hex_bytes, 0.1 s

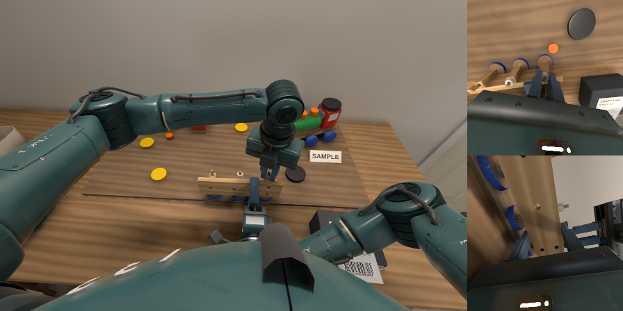R 50 467 293, 6 -1 100, 0 -100 -1, 59. L 87 424 311, 1 100 1, 90 -1 -43, 13. Base. Head 10 49. Camera 528, 0 75 66, 100 0 0

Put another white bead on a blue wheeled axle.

8008008008008008008CE800800807800800800C9C800800800800800
